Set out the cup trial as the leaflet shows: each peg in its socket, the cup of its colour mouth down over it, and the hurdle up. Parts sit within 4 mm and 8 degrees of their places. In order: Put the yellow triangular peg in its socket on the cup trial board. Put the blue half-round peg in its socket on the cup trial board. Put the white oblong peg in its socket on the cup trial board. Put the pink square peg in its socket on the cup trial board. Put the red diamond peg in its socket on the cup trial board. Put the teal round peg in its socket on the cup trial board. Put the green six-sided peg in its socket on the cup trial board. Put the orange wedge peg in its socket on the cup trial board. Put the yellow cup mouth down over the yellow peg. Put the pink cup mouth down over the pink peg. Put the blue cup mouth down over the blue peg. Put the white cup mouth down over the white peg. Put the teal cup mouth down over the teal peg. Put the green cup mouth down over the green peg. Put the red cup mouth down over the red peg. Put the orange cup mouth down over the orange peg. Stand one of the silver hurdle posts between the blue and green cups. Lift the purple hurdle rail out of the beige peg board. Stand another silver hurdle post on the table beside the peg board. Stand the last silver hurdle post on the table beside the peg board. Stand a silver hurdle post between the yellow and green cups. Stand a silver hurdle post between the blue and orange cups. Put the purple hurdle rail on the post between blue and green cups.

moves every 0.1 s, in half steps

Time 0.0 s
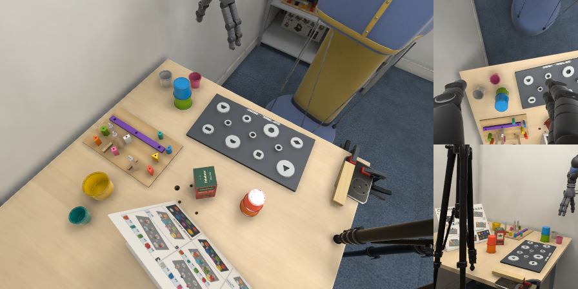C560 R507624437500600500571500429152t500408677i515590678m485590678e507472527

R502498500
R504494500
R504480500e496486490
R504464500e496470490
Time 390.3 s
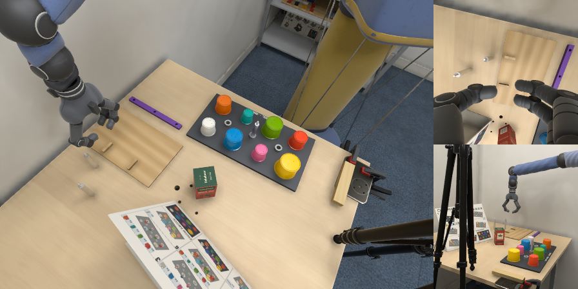C560 R422648341500600500540500592030t500473659i515525660m485526661e474530431

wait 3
R504496504
hold
R502496504
R502496504
hold
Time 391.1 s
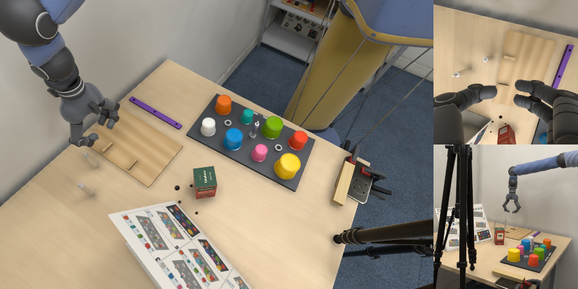C560 R422648341500600501540500592030t500473659i515525660m485526661e474530432

hold
Rt500492507i500508507m500507506
Rt500475517i500528517m500527517
Rt500451520i500550519m500550519
Rt500449511i500555510m500555510
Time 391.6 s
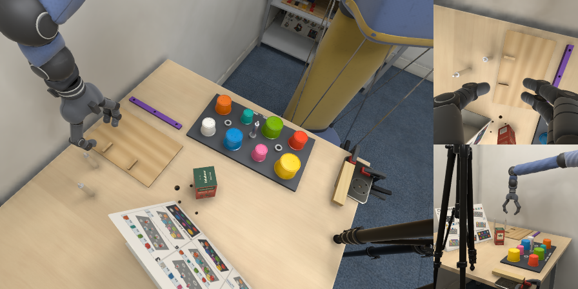C560 R422648341500600501540500592081t500448676i515552677m485552678e474530432

Rt500465502
Rt500480497m500518497
Ri500505499
Ri500502499
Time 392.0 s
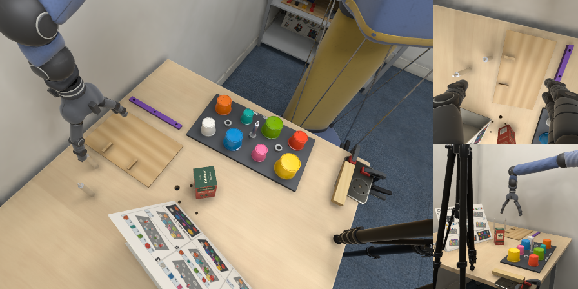C560 R422648341500600501540500592152t500410677i515590679m485589678e474530432

Rt500504500i500497500m500496500
R500496502t500512500i500489500m500488500
R498496500500498500500i500489500
R500498500500496500500t500509499i500490499m500490499
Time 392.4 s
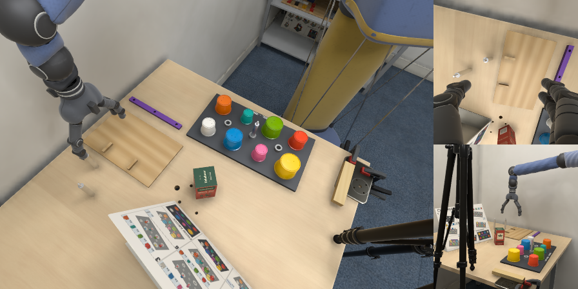C560 R421648341500600501540500592138t500419677i515580679m485579679e474531431

R500498500500496500500t500507499i500490499m500490499
R498496500t500506500i500489500m500489500
R498496498500498500500t500506500i500489500m500488500
R500498498500496500500t500507500i500488500m500488500
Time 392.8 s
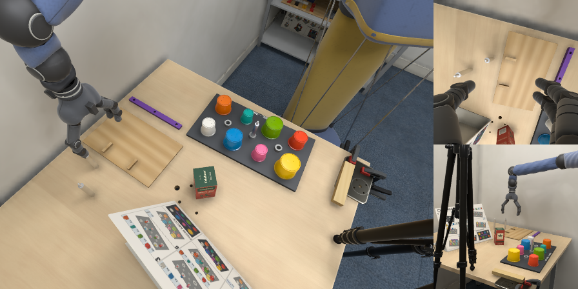C560 R421648340500600501537499593118t500427677i515568678m485567678e474533430

R500498500500496500500t500507500i500489500m500488500
R496496500500496502500t500508500i500488500m500488500
R492496496500494502500t500508500i500488500m500488500
R492496496502492500500t500509500i500488500m500488500
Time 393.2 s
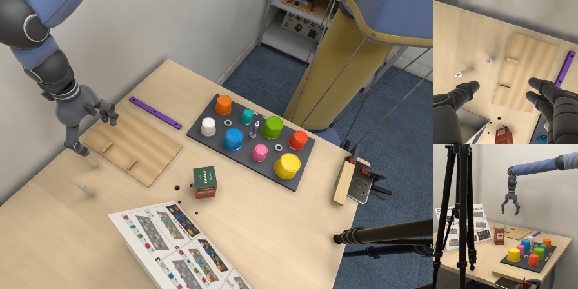C560 R419648339500600501534499594094t500436677i515554678m485552678e474535429

R492498494502492500500t500509500i500488500m500488500
R490500494502492500500t500509500i500488500m500488500
R490498494502490500500t500509500i500488500m500488500
R490498494502490500500t500510500i500488500m500488500
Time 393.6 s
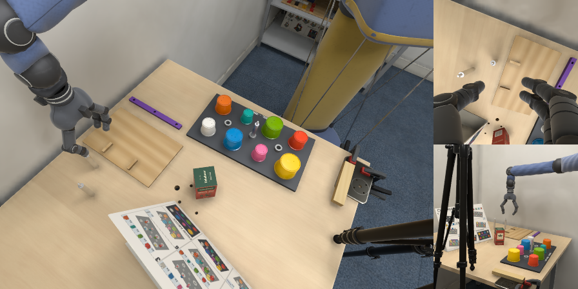C560 R416649338501600502527497596069t500447677i515539678m485538678e475542424

R490498494502490500500t500511500i500488500m500488500e507522464
R490498492502490500500t500512500i500488500m500488500e507512460
R488494492502490502500t500512500i500494500m500495500e507510462
R488496492502488502500t500513500i500494500m500495500e507508460
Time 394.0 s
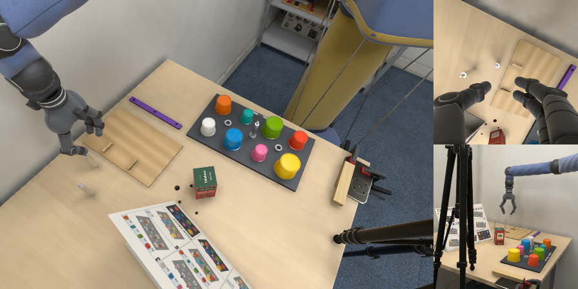C560 R413649336501600504520496598042t500461677i515526678m485525678e476543419

R488498494502490500500t500513500i500496500m500497500e509510458
R490498492500492500500t500506500i500499500m500499500e507514460
R490498494502490502500t500506498i500493498m500493498e507510458
R490496496502490502500t500505500i500499500m500499500e507508458
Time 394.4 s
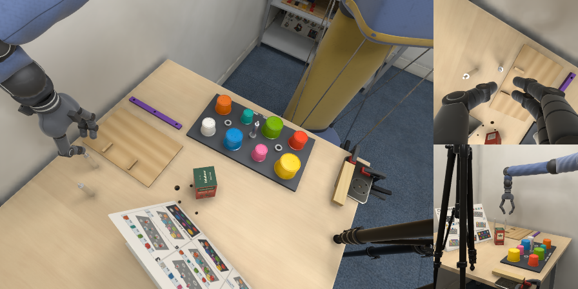C560 R410650334501600505512495599028t500472677i515523678m485522678e477543413

R492496494500492500500t500507498i500495499m500496499e509510462
R494498496502494500500t500500501i500502501m500502501e511510458
R494498496502494502500t500501500
R494496496500494502500
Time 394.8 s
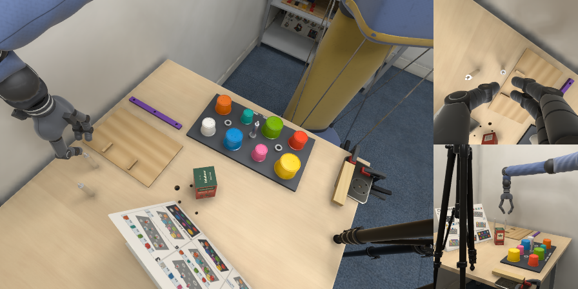C560 R408650332500600506506494600023t500476676i515521678m485521678e477543408

R494496498500494500500t500501500i500501500
R496496498502494500500
R498498498502496502500e509504464
R500496500500498502500e505502474
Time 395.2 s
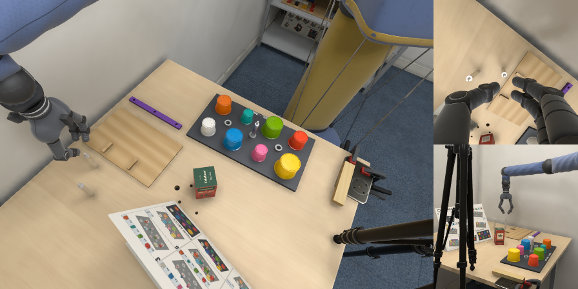C560 R406651332500600507502493600022t500477676i515522678m485521678e478543404

R500494502500498500500e509504474
R500498502500496500500e507506466
R498496498
hold
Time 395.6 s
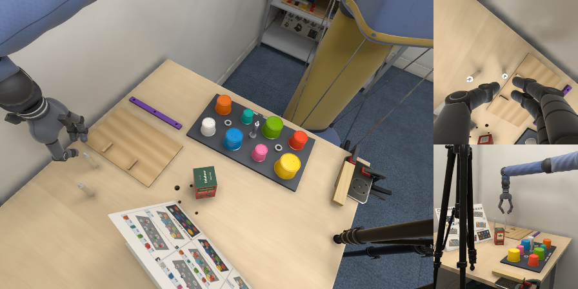C560 R405650331500600507500493600022t500477676i515522678m485522678e478542403

R502496500500498500500
R500496500500496500500
R500496500
R502498502500498502500e507502470
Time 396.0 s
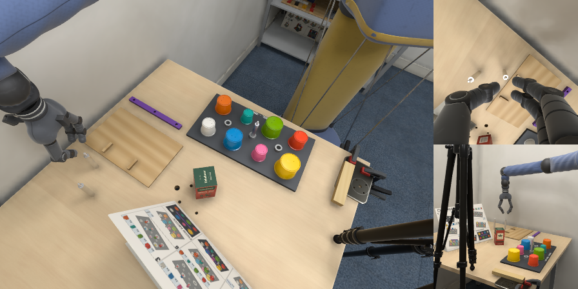C560 R405651331500600507498493600022t500477676i515522678m485522678e479542401

R502504502e505506470
R502510502e507512472
R504514502500500500500
R504514504
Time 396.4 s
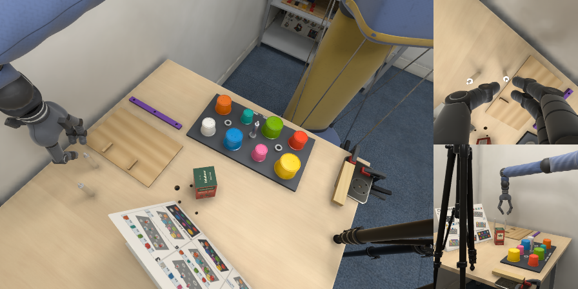C560 R404653330500600508498492600022t500477676i515522678m485522678e479542400

R504518504
R504514502
R504510502
R504506504
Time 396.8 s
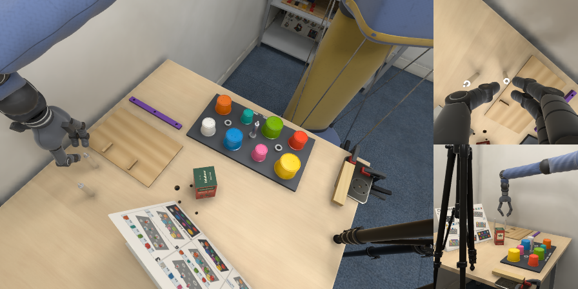C560 R404657330500600508498492600022t500477676i515522678m485522678e480544399

hold
R506498502
hold
R504496502
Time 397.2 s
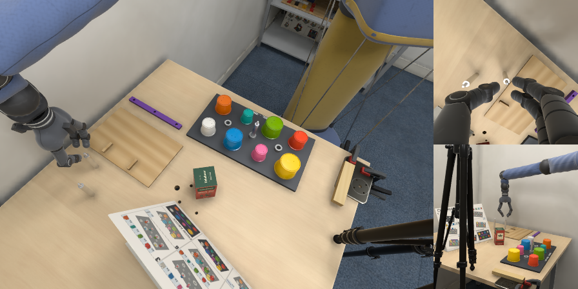C560 R404658330500600508498492600022t500477676i515522678m485522678e480544399

hold
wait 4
R506494502
hold
hold
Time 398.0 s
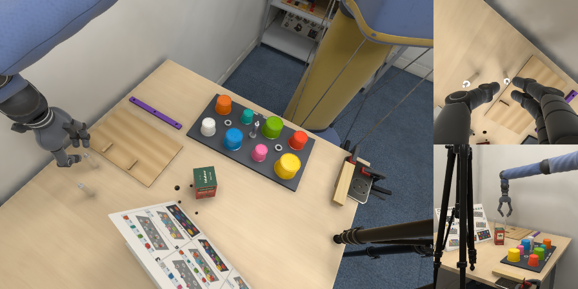C560 R405658330499600508498492600022t500477676i515522678m485522678e480544399

R506510504
R506524504
R506536504
R506542506t500504500i500496500m500496500
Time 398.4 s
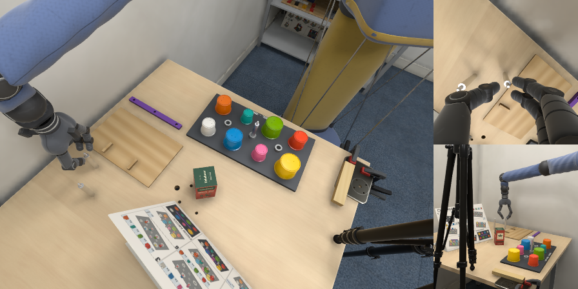C560 R405665330500600508498492600022t500477676i515522678m485521678e480547397

R506542504i500495500m500495500
R504540504t500504500i500495500m500495500
R504530504t500504500i500495500m500495500
R504520504t500504500i500495500m500495500
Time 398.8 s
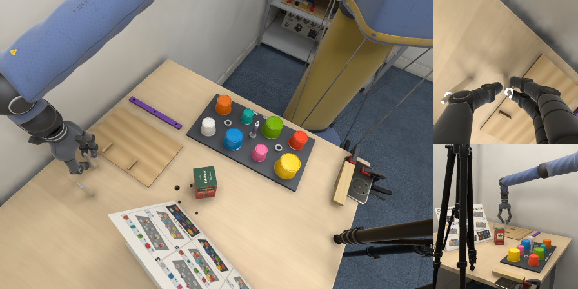C560 R405674331500600508498492600011t500482676i515516678m485516678e482551394

Rt500504500i500495500m500495500
Rt500504500i500495500m500495500
Rt500504500i500495500m500495500
Rt500501499i500499499m500499499
Rt500503498i500497498m500497498
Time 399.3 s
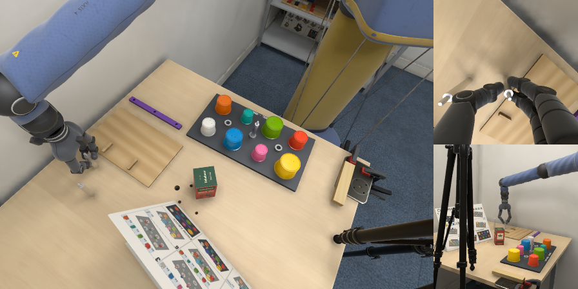C560 R405674331500600508498492600004t500485677i515512679m485511679e482552394

Rt500506497i500496497m500495497
Rt500507497i500495498
R506484504
R508470504
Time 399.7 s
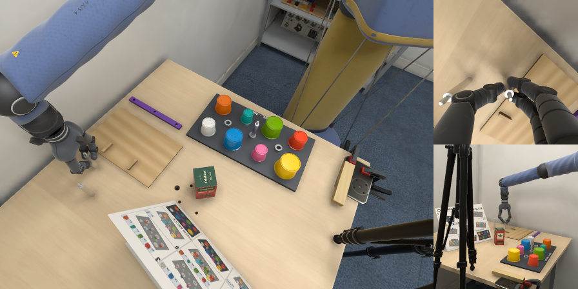C560 R405673331499600508498492600002t500486676i515511678m485510677e482551395

R518452506500498500500
R532438505500496500500i500495498
R546442509500494500500
R560456511500492498500
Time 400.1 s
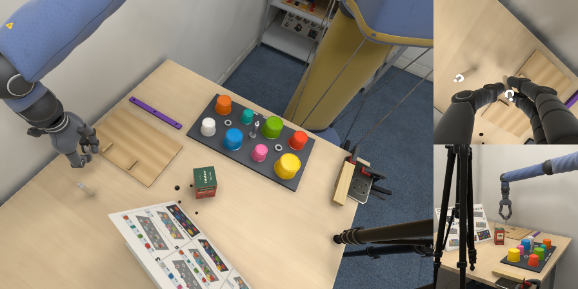C560 R411662332498600508495492600002t500486676i515511678m485510677e478544407

R570468511500492498500
R578474512500490498500
R586482514500488496500
R596484514500488496500
